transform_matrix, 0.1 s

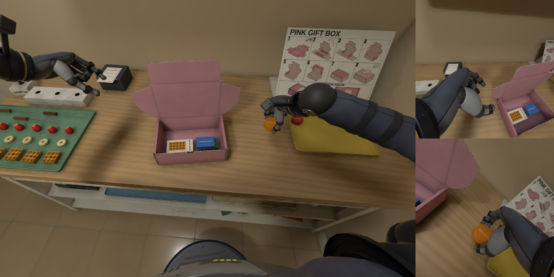R 502 -286 125, 0 0 -100, 100 -6 0, 45, tips 15 12 124, 24 72 126, 6 72 126, -10 43 56, -22 41 51. L 577 230 283, -4 -65 -76, -100 6 1, 33, tips 15 -14 125, 15 -79 125, 6 -44 75, -10 -40 66, -22 -39 59. Base. Head -8 54. Camera 123 -10 601, 58 -8 -81, -14 -99 0
right matrix: 0.056 0.998 0.002 0.502 0.998 -0.056 0.001 -0.286 0.001 0.001 -1.000 0.125; gripper: 0.045; thumb: 0.015 0.012 0.124; index: 0.024 0.072 0.126; middle: 0.006 0.072 0.126; ring: -0.010 0.043 0.056; little: -0.022 0.041 0.051
left matrix: -0.043 -0.998 -0.044 0.577 -0.762 0.061 -0.645 0.230 0.647 0.006 -0.763 0.283; gripper: 0.033; thumb: 0.015 -0.014 0.125; index: 0.015 -0.079 0.125; middle: 0.006 -0.044 0.075; ring: -0.010 -0.040 0.066; little: -0.022 -0.039 0.059
base: 0.000 0.000 0.000
head: -0.140 0.944

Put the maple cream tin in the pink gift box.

right matrix: 0.055 0.999 -0.002 0.504 0.999 -0.055 0.002 -0.233 0.001 -0.002 -1.000 0.128; gripper: 0.030; thumb: 0.016 0.030 0.122; index: 0.023 0.063 0.124; middle: 0.006 0.063 0.123; little: -0.021 0.040 0.052
left matrix: -0.043 -0.998 -0.044 0.577 -0.761 0.062 -0.646 0.230 0.647 0.005 -0.762 0.283; thumb: 0.015 -0.013 0.124; middle: 0.006 -0.044 0.074; little: -0.021 -0.039 0.059
